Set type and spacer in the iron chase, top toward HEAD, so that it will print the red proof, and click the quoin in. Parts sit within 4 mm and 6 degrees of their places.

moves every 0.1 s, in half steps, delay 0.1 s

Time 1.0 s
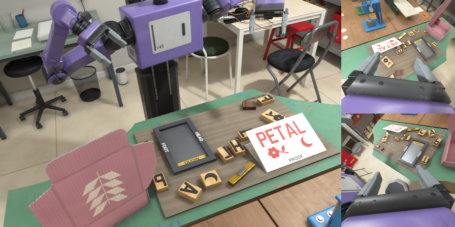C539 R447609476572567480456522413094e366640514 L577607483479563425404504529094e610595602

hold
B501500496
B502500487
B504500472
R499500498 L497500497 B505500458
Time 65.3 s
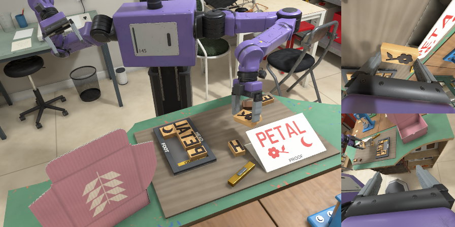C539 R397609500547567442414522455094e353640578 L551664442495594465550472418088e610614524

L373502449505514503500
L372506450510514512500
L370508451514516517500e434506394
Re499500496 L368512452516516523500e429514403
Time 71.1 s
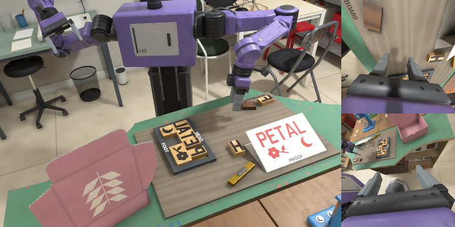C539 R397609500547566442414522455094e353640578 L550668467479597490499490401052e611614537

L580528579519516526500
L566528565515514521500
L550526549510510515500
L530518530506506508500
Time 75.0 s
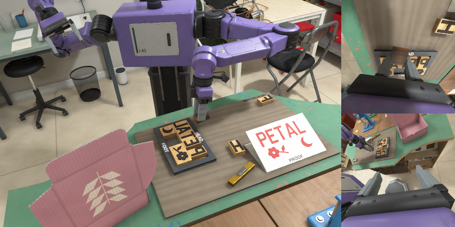C539 R397609500547567442414522455094e353640578 L511666450486598487522490403037e595616492

L386522436504488533500
L406524448504490527500e447532458
L432524460502492522500
L463516476
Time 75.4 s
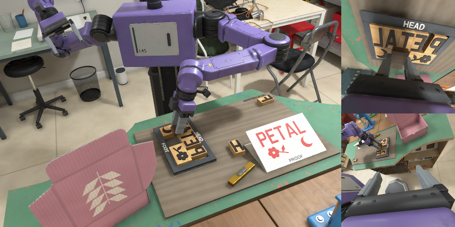C539 R397609500547567442414522455094e353640578 L491670439470595489531498405037e584620481

L486508489
hold
hold
hold
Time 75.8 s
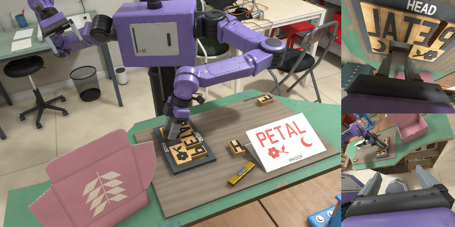C539 R397609500547567442414522455094e353640578 L486672436465593488533500406037e581622479

L502502499
hold
L502502499
L502502499
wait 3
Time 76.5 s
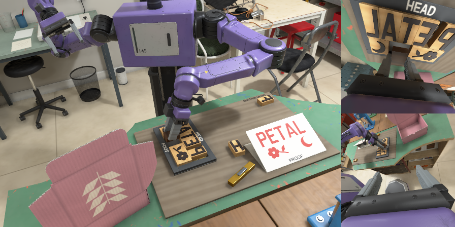C539 R397609500547567442414522455094e353640578 L486672436465593488533500406037e581622479

L500508500
L500518500
L500524500
L500520500
L503514500
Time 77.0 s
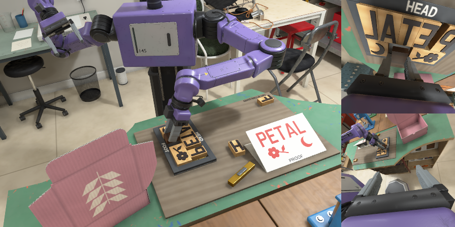C539 R397609500547567442414522455094e353640578 L486675436465593488533500406037e581623479

L504510502
L504510502
L501510502
L500514500
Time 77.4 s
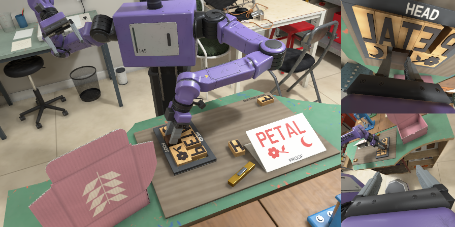C539 R397609500547567442414522455094e353640578 L486677436465593488533500406037e581624479

L500514500
L500514500
L500510500
L500506500
